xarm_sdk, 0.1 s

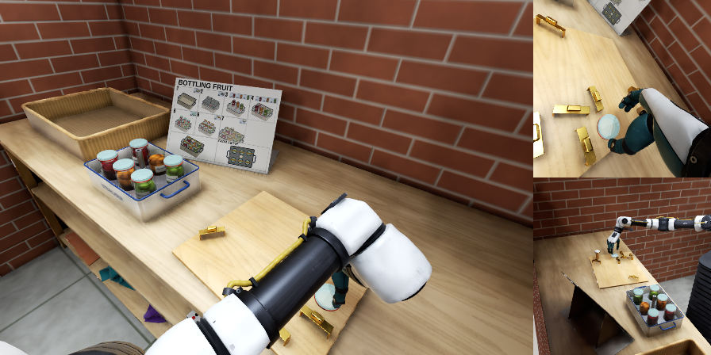R 423 -690 70, 0 0 -100, 98 22 0, 63, tips 15 8 124, 24 85 125, 6 87 125, -10 40 66, -21 39 60. Base. Camera 87 -627 525, 80 20 -56, 27 -96 4
arm.set_servo_cartesian([423.1, -690.2, 70.2, -179.8, 0.2, 102.5])
arm.set_gripper_position(560)
arm.move_thumb(14.9, 7.9, 124.3)
arm.move_index(23.8, 85.4, 125.1)
arm.move_middle(6.3, 86.8, 125.2)
arm.move_ring(-9.8, 40.1, 65.9)
arm.move_little(-21.0, 38.8, 59.6)
base.move(0.0, 0.0, 0.0)

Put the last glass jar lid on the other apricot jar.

arm.set_servo_cartesian([421.1, -688.9, 48.9, -179.8, 0.2, 102.5])
arm.set_gripper_position(491)
arm.move_thumb(14.9, 15.9, 124.3)
arm.move_index(23.8, 81.4, 125.0)
arm.move_middle(6.3, 81.8, 125.2)
arm.move_ring(-9.8, 40.1, 65.2)
arm.move_little(-21.0, 38.8, 58.8)
